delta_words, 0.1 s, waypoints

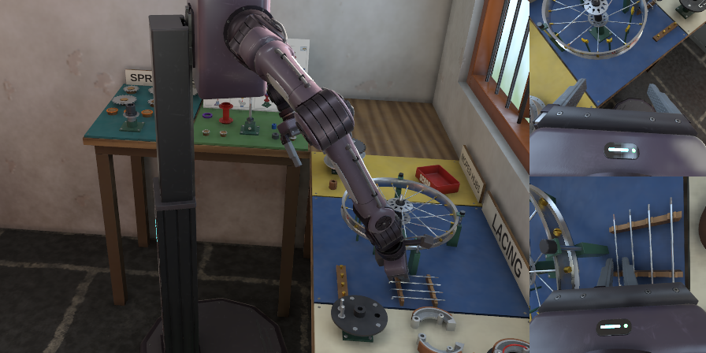R 387 928 1140, 43 85 30, -6 36 -93, 15. L 164 776 1474, 45 76 -47, -72 0 -69, 110. Base. Camera 952, 2 50 87, 100 -4 0

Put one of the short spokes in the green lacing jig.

R right 0 ccw 1 close 15 L right 1 down 1 tipaway 0 B500500500
